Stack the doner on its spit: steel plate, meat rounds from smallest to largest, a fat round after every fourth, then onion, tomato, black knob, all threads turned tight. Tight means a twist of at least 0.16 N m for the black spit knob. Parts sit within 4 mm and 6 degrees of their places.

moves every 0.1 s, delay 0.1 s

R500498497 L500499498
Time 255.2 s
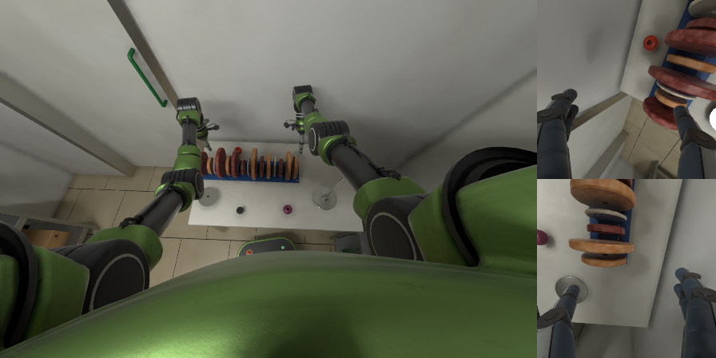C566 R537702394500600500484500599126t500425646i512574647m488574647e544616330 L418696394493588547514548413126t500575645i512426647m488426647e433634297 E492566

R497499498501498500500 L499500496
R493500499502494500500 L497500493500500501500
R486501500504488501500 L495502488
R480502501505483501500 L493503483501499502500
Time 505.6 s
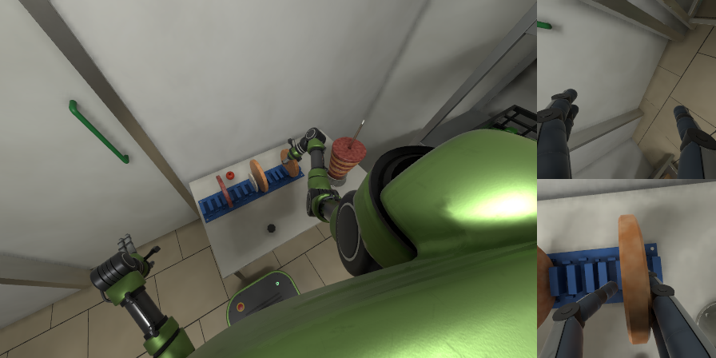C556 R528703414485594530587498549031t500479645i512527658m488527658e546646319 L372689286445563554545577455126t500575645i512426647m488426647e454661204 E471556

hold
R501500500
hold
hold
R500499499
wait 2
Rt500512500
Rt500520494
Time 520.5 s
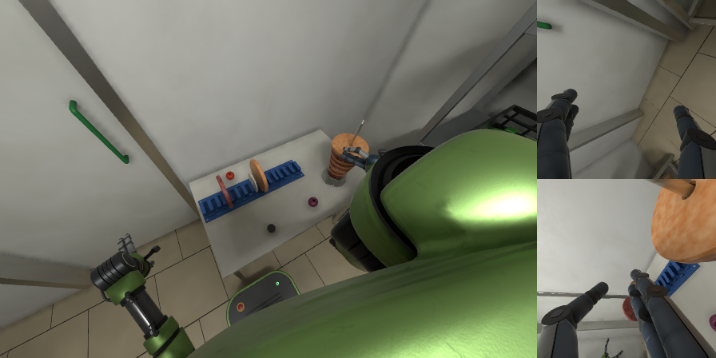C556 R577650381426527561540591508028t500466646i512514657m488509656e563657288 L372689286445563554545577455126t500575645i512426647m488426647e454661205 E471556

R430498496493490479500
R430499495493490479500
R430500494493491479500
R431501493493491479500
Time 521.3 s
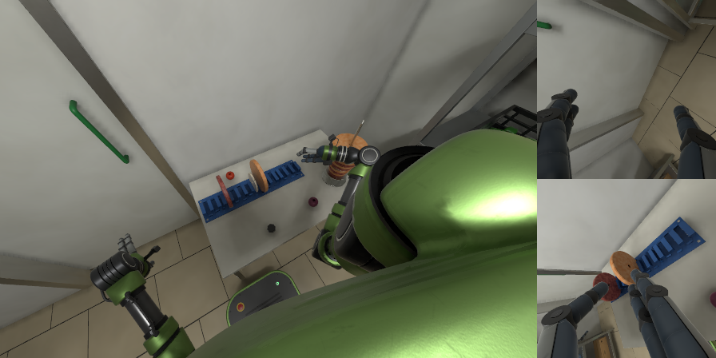C556 R532652377440570539578562508028t500466646i512514657m488509656e548660284 L372689286445563554545577455126t500575645i512426647m488426647e454661205 E471556

R430510493496492478500
R429511494497492478500
R430514495498492478500
R430515495498491479500
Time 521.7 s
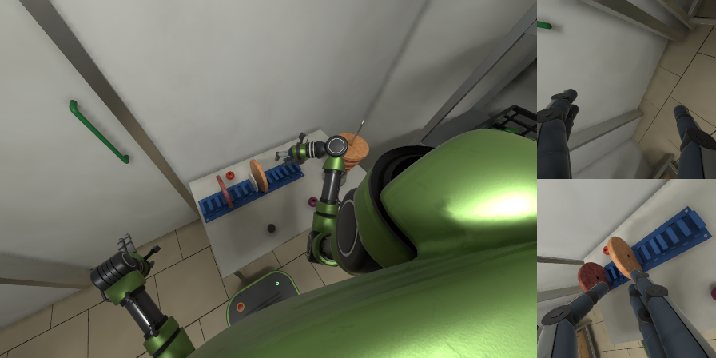C556 R509656375457585531590541514028t500466646i512514657m488509656e543660286 L372689286445563554545577455126t500575645i512426647m488426647e454661205 E471556

R430517495499491480500
R430518495499491481500
R430519494499491481500
R430520492499490482500
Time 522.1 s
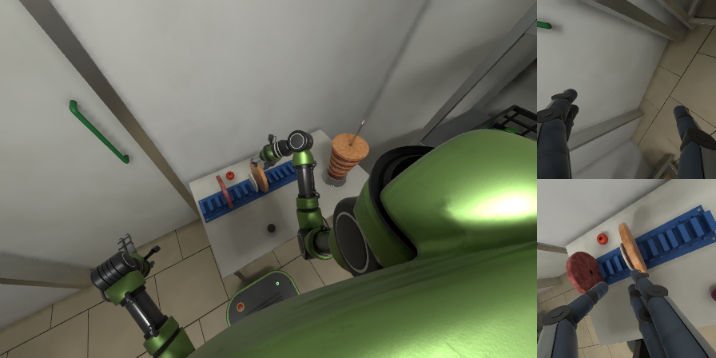C556 R487662373475593526596519522028t500466646i512514657m488509656e535658291 L372689286445563554545577455126t500575645i512426647m488426647e454661205 E471556

R431521490500489482500
R432521487500489482500
R433522485500489482500
R436523483500489483500
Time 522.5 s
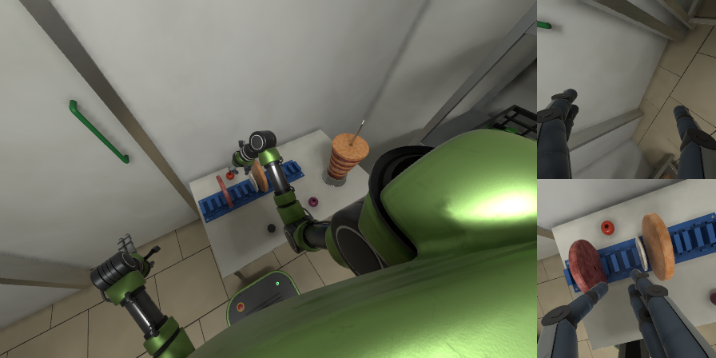C556 R465670369493597524594498534028t500466646i512514657m488509656e523655297 L372689286445563554545577455126t500575645i512426647m488426647e455661205 E471556

R444529484500489485500
R454536488500491488500
R470544495500494493500
R484549501
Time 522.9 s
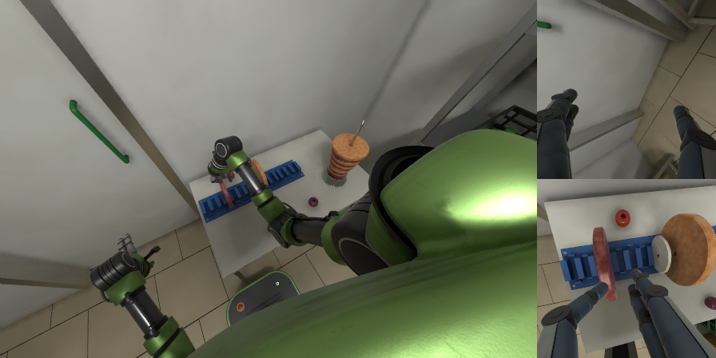C556 R447680365507597524588482544028t500466646i512514657m488509656e513651299 L372689286445564554545577455126t500575645i512426647m488426647e455661205 E471556

R494548504
R497542505
R497534504
R496526502501500500500
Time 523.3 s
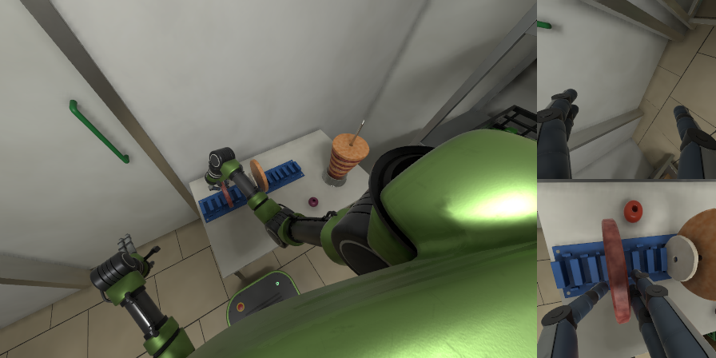C556 R443695366509597524587481546028t500466646i512514657m488509656e513651299 L372689286445563554545577455126t500575645i512426647m488426647e455661205 E471556

R497516501
hold
hold
R501500499
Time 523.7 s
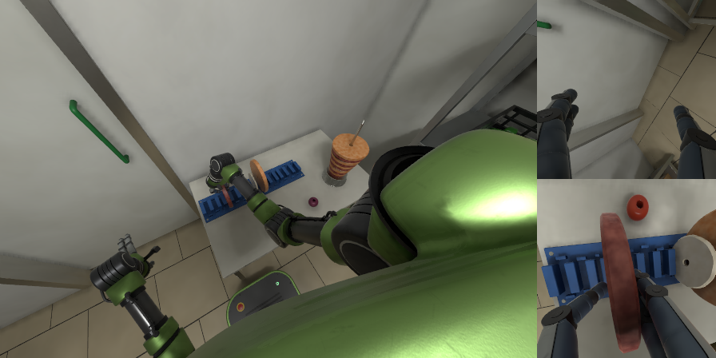C556 R442701367509597525587480545028t500466646i512514657m488509656e512651299 L372689286445564554545577455126t500575645i512426647m488426647e455661205 E471556

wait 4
R501499500
hold
hold
R501500500t500516501
Rt500519498
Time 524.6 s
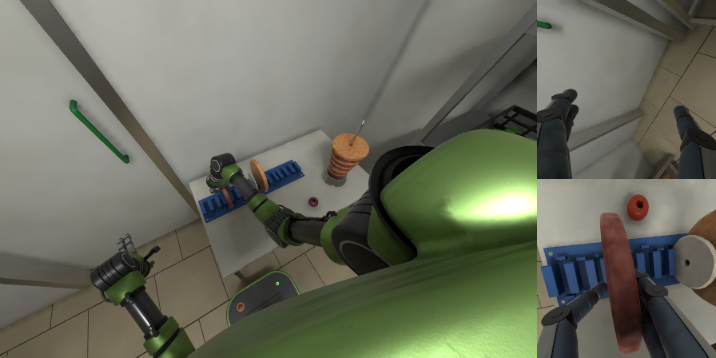C556 R442701367509597525587481546026t500469646i512514657m488509656e512651299 L372689286445563554545577455126t500575645i512426647m488426647e455661205 E471556

Rt500526491
Rt500526490
R502499500t500526489
Rt500525489
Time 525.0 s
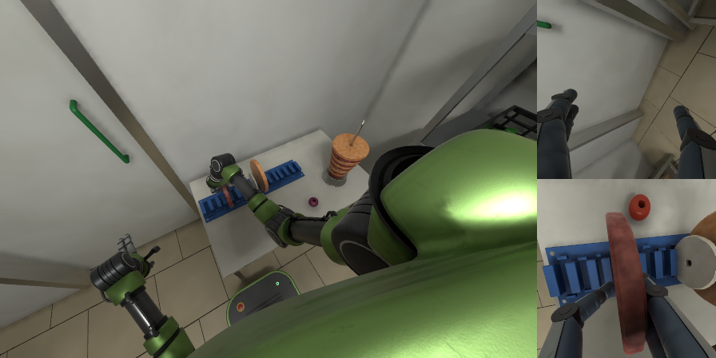C556 R442701367508597524587482546018t500479645i512514657m488515657e513651299 L373689286445564554545577455126t500575645i512426647m488426647e455661205 E471556

Rt500525488
Rt500524489m500499500
hold
hold
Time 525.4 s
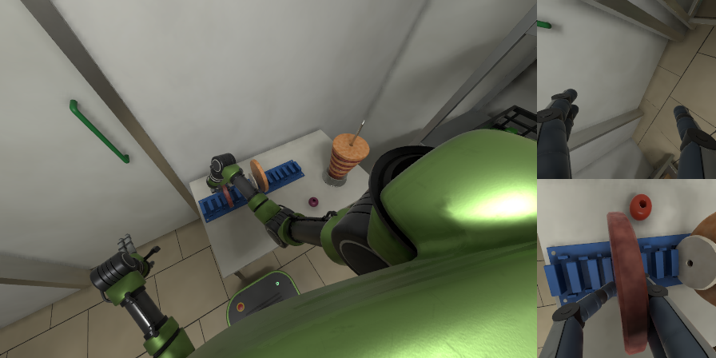C556 R442701366507597524587482546018t500481644i512515657m488517657e513651299 L373689286445564554545577455126t500575645i512426647m488426647e455661205 E471556

R502491498
R501481495501501499500
R504465494501502501500m500495499
R510451494501503503500i500499500m500494499
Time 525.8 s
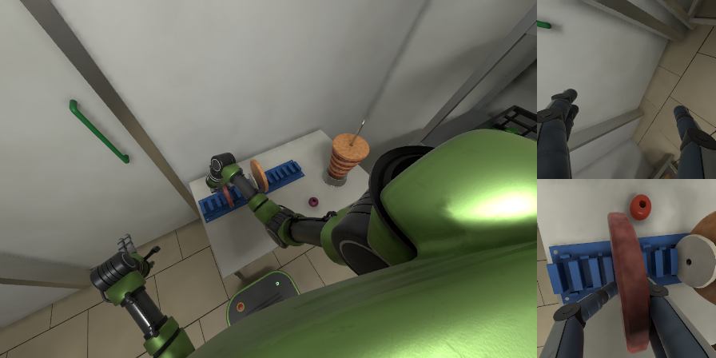C556 R442697365506597523587483546017t500483644i512515657m488518657e513652298 L373689286445564554545577455126t500575645i512426647m488426647e455661204 E471556

R523443499502507509500i500498500
R535441505502510514500t500519491i500496499
R545443510501512518500i500487498m500490499
R551444512501513520500
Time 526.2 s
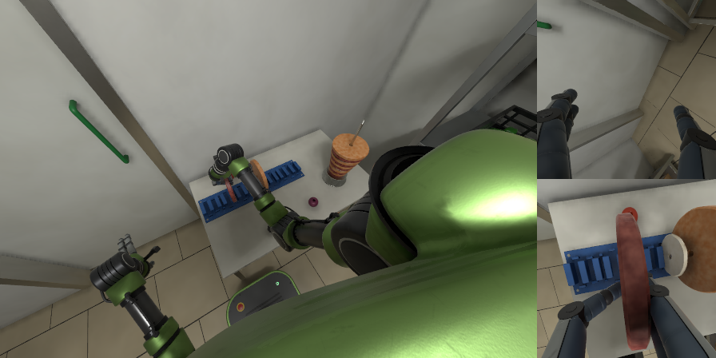C556 R453677367493597524593498536015t500490641i512521658m488521658e520655295 L372689286445563554545577455126t500575645i512426647m488426647e455661204 E471556

R555447513501514520500
R557450513502514520500t500514493
R559453513502515520500t500516491
R561455513503515519500t500518490
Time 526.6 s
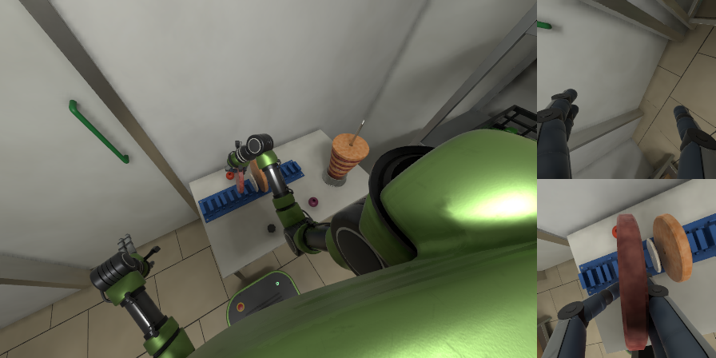C556 R468663371477593527596517523015t500489641i512521658m488521658e530658292 L372689286445563554545577455126t500575645i512426647m488426647e455661204 E471556

R562457512503515519500t500519489
R563459512504514518500t500520488
R563461512505514518500
R564462511505514517500
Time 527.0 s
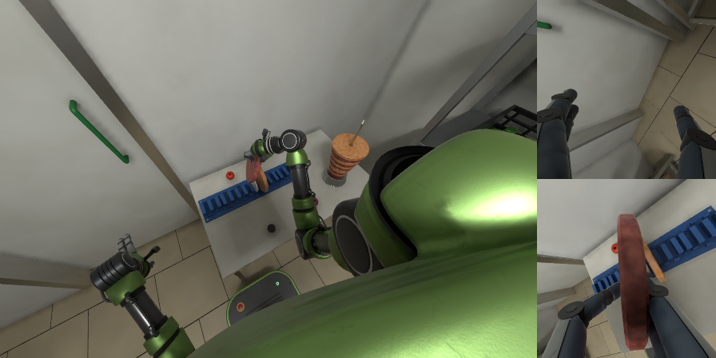C556 R488650376462586535592537508015t500490641i512521658m488522658e538659289 L372689286445563554545577455126t500575645i512426647m488426647e455661204 E471556

R565464511505515517500
R566466511505515517500
R566468512505515517500
R567469512506514517500
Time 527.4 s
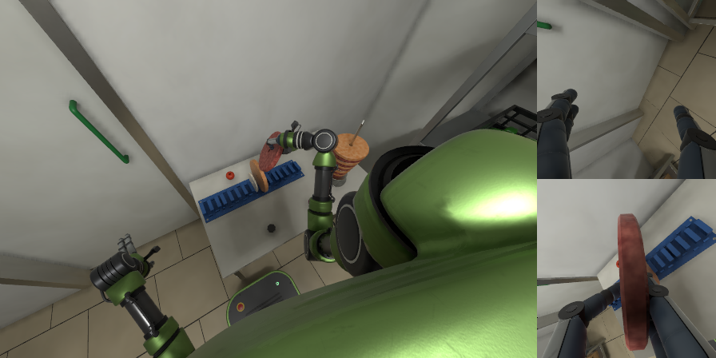C556 R512637381452574548582557494015t500490641i512522658m488522658e544660286 L372689286445563554545577455126t500575645i512426647m488426647e454661204 E471556

R567471513507514517500
R568473513508514517500
R568474513508514517500
R569476512508514517500
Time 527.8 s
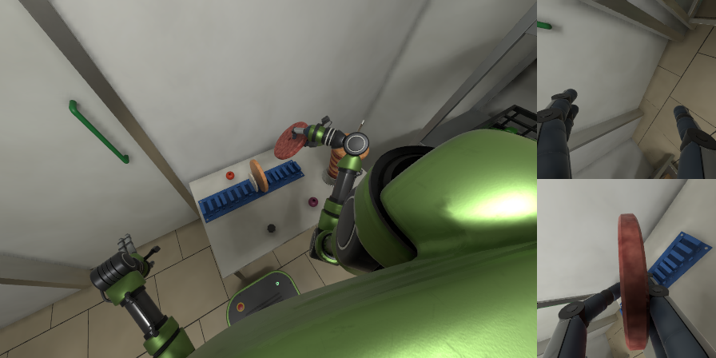C556 R531630386448561559570571488015t500491641i512523658m488523658e549660286 L372689286445563554545577455126t500575645i512426647m488426647e454661204 E471556

R569477513509513518500
R569479513509513519500
R569481513510514519500
R569483513510514519500
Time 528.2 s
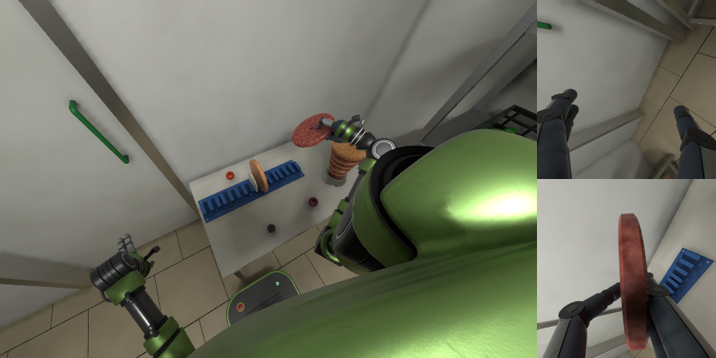C556 R554623391446544572551585486015t500491641i512523658m488523658e554659287 L372689286445563554545577455126t500575645i512426647m488426647e454661204 E471556

R568485512510514519500
R567488512510514519500
R567491512510514519500
R566494511510515519500
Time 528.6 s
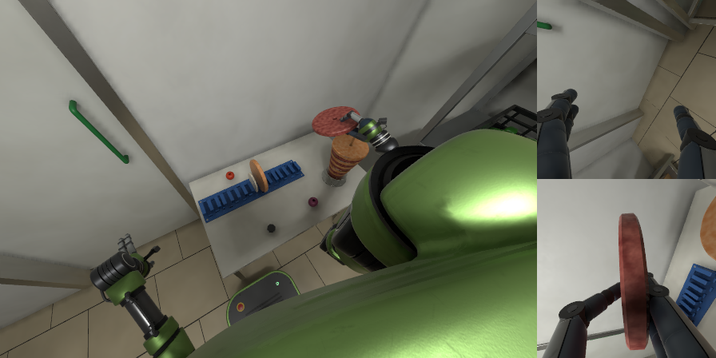C556 R577618396451525584530595489015t500491640i512523658m488523658e559658288 L372689286445563554545577455126t500575645i512426647m488426647e454661204 E471556

R564498510509515519500
R560501509507515519500
R550503507506512516500
R538503504504510512500
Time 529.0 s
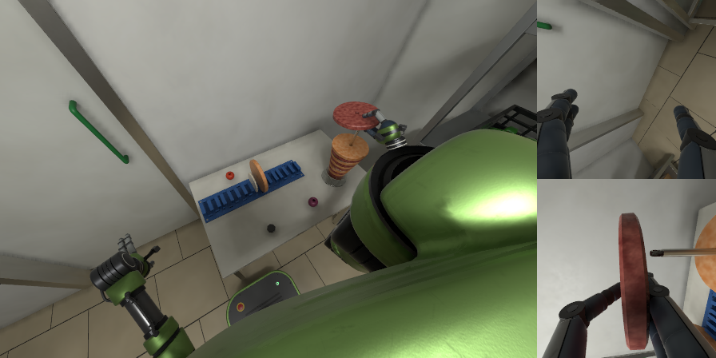C556 R599618401463507593506600495015t500492640i512523658m488523658e563657289 L372689286445563554545577455126t500575645i512426647m488426647e454661204 E471556

R522502502503506507500
hold
R502498499
hold
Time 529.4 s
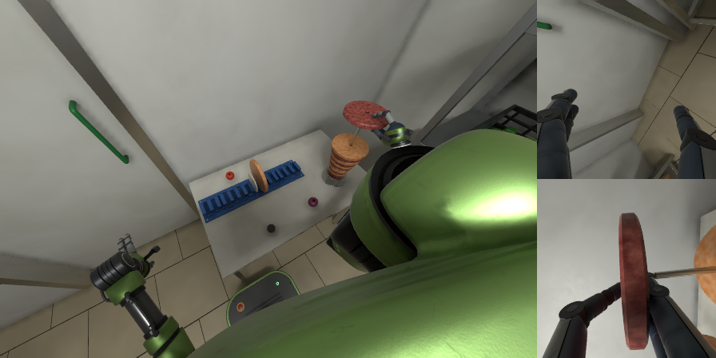C556 R603619401466504594501600496015t500492640i512524658m488523658e563656289 L372689286445563554545577455126t500575645i512426647m488426647e454661204 E471556

hold
hold
hold
R498496497
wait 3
